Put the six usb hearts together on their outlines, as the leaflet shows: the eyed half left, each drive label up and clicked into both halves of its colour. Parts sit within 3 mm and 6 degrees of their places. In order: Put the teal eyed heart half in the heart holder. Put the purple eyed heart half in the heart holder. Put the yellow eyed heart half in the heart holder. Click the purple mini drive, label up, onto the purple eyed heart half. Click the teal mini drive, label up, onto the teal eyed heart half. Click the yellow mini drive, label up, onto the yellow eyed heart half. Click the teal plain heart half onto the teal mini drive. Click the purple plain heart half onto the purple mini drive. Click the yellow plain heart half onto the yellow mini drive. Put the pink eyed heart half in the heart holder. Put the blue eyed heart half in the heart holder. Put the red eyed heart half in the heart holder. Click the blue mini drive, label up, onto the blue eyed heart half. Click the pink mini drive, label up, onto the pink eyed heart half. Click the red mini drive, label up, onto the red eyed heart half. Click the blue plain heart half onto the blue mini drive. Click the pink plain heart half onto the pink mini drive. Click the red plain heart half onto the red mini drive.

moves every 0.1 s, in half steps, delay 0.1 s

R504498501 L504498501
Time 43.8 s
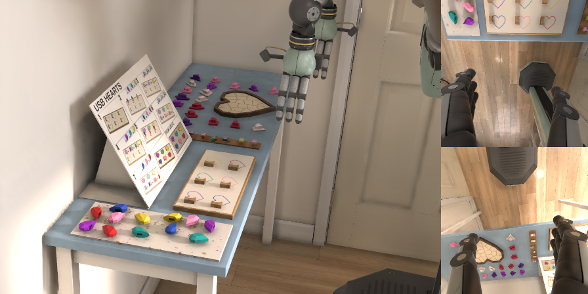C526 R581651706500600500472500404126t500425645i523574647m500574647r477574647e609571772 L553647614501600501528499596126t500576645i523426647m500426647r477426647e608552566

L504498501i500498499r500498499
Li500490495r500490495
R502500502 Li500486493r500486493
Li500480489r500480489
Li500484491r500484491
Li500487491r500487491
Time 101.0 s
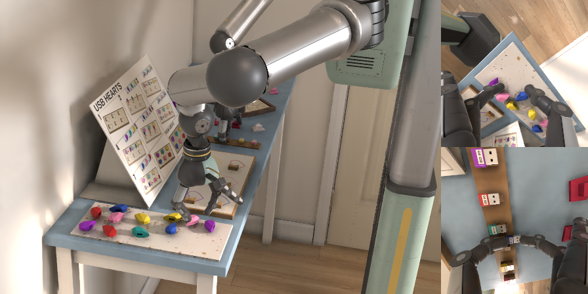C526 R515715706503599511524489596017t500481628i523596634m500515630r477596634e548596744 L497693560505600503416506446034t500527645i523399631m500475647r477400632e511587494

R502498500
R502494500
R502488500i500497502m500494497r500497502
R503480497i500496502r500496502
R505476493
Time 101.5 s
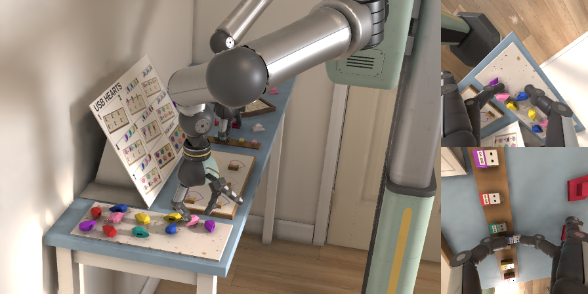C526 R515714706503599511524489596017t500481628i523589640m500515631r477589640e548595744 L497693560505600503416506446034t500527645i523399631m500475647r477400632e512587494

R509472486502498500500
R510470479i500497502r500497502
R508474482500498500500i500496502r500496502
R509480486500498500500
R506490492
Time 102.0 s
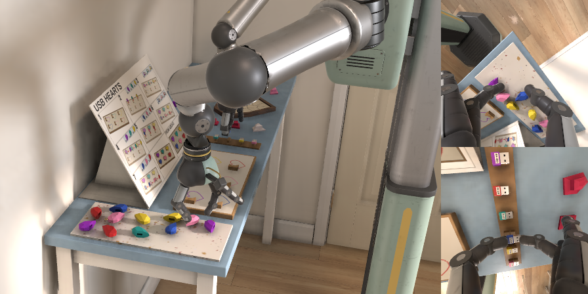C526 R516707702503599511523488597017t500481628i523584643m500515631r477584643e548592744 L497693560505600503416506446034t500527645i523399631m500475647r477400632e512587494

hold
Ri500498500r500498501
hold
hold
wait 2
R502508498
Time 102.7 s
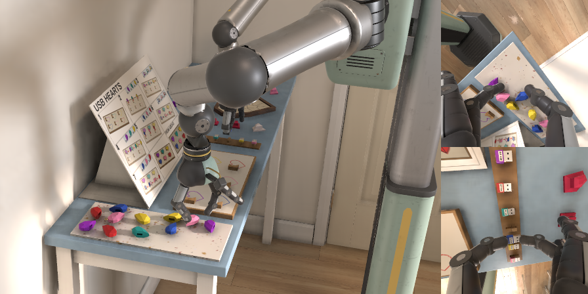C526 R517705701503599511522488597017t500481628i523579644m500515631r477580644e547592744 L497693560505600503416506446034t500527645i523399631m500475647r477400632e512587494

R502518498
R500528498
R499530496
R502520498
R502510500
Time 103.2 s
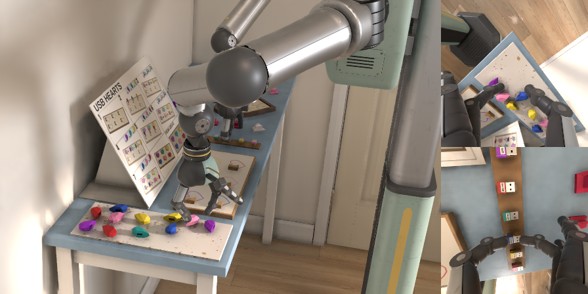C526 R517712700503599512522488597017t500481628i523579644m500515631r477580644e546595742 L497693560505600503416506446034t500527645i523399631m500475647r477400632e512587494

hold
Rt500503500m500493496
hold
hold
Rt500502499m500497498
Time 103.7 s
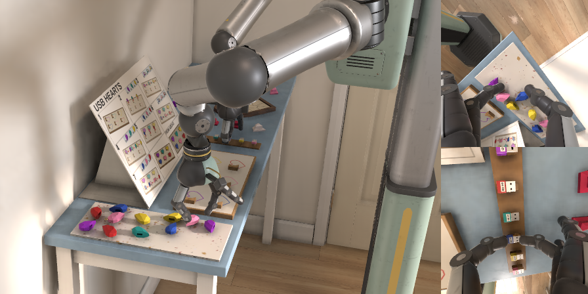C526 R517712700503599511522488597017t500480629i523579644m500515631r477580644e546596742 L497693560505600503416506446034t500527645i523399631m500475647r477400632e512587494

R502498500t500500499m500500501
R502496500m500501500
Rt500499499
R502496500t500498500i500503499m500503500r500503499
R502494500t500495500i500511494m500507500r500512493
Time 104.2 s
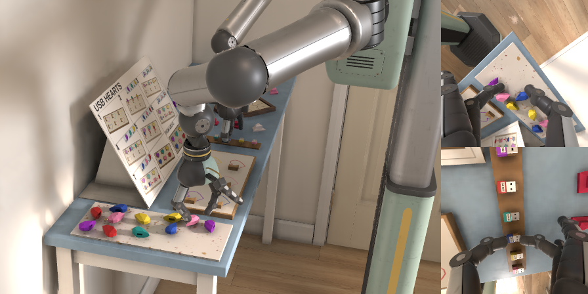C526 R517712700503599511522488597018t500480628i523579644m500516631r477580644e546596742 L497693560505600503416506446034t500527645i523399631m500475647r477400632e512587494

R502490502t500494501i500517490m500508500r500516490
R502484502i500516490r500516489
R500474502500506500500i500513491r500512491
R497466507498516500500t500499500r500508494
R492462512498530498500i500505496r500505496
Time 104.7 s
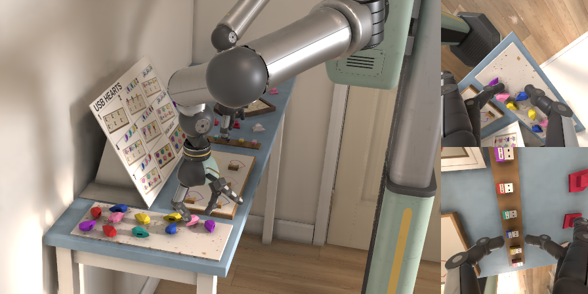C526 R516707700503599511525488596031t500475629i523599632m500524631r477599633e546594743 L497693560505600503416506446034t500527645i523399631m500475647r477400632e512587494

R488462519497546497500
R484468528495566495500r500501499
R481472533493580495500i500501499e515488511
R479476536493586495500e520488514
R477478536491588496500
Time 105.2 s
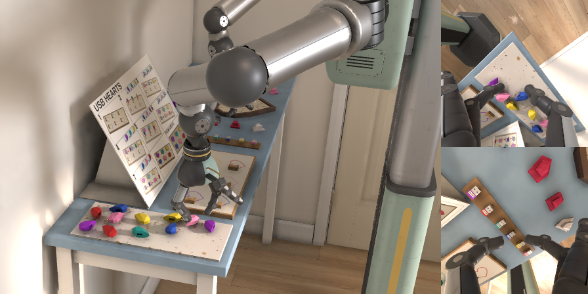C526 R512699707510599503574491567032t500474629i523602629m500524631r477601630e551590747 L497693560505600503416506446034t500527645i523399631m500475647r477400632e512587494

R478480538491590498500r500502498
R479482536492586500500
R484486530492574502500
R487488525494562501500
R492490518496546501500
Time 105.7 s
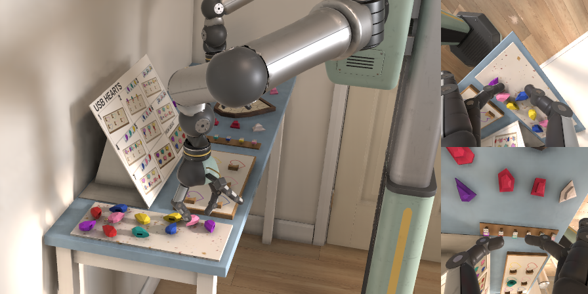C526 R506694716507599487600493496032t500474629i523602629m500524631r477601631e560589752 L497693560505600503416505446034t500527645i523399631m500475647r477400632e512587494

R494492512498530502500
R497496505
hold
R502498498500500500500
hold
hold
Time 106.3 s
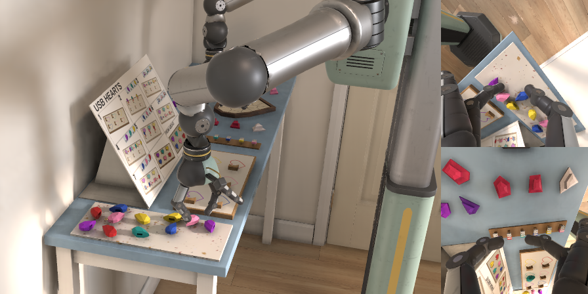C526 R504693718503599485597493477032t500474629i523602629m500524631r477601631e564589753 L497693560505600503416505446034t500527645i523399631m500475647r477400632e512587494

hold
Rt500494507m500506506
Rt500481515m500521514
Rt500464517m500539516
Rt500459511m500543510
Rt500470504
Rt500480499
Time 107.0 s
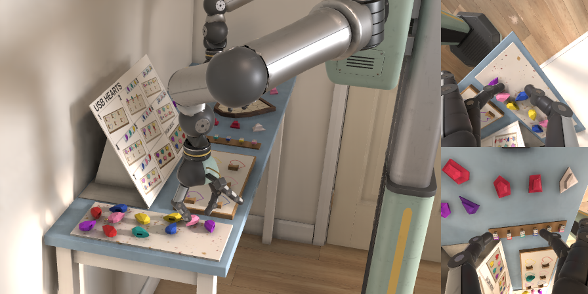C526 R504693718504599485597493478097t500445647i523602629m500560648r477601631e564589753 L497693560505600503416505446034t500527645i523399631m500475647r477400632e512587494

Rt500490498m500504499
hold
Rt500500499m500499499r500502498 L502500502
Rt500505500m500495500 L507502511
Rt500508500m500492500 L514506525
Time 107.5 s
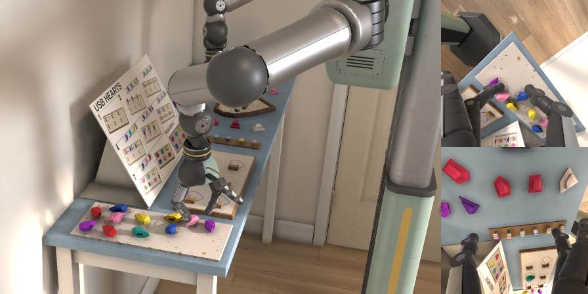C526 R504693718503599485597493478126t500426645i523602629m500573647r477601631e564589753 L497693560505600503416505446034t500527645i523399631m500475647r477400632e511587494

Rt500510500m500490500 L524516544
Rt500510499m500489499 L529524557
Rt500508499m500489499 L530528559
Rt500506500m500489500 L527528553
Rt500506500m500489500 L518522533
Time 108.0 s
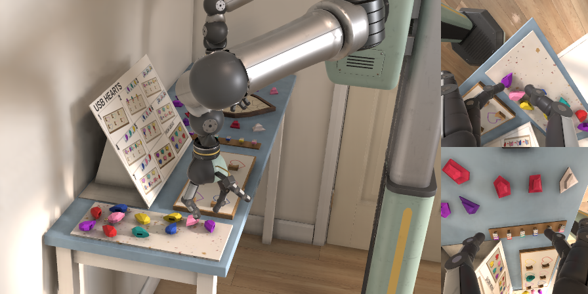C526 R504693718504599485597493478102t500439645i523602629m500558646r477600631e564589753 L503698572505600503416506446034t500527645i523399631m500475647r477400632e504593504

R502498500t500506500m500489501 L509514514
Rt500507499m500489500 L505506503
Rt500508499m500488500
Rt500508500m500489500
Rt500509500m500488500
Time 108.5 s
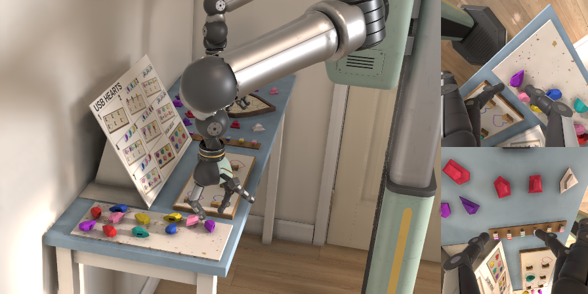C526 R504693718503599485597493478078t500447645i523602629m500542647r477600631e564589753 L505702577505600503416506446034t500527645i523399631m500475647r477400632e501596509

Rt500509500m500488500 L502500500
Rt500509500m500488500
Rt500509500m500488500
Rt500509500m500489500
Rt500511500m500494500
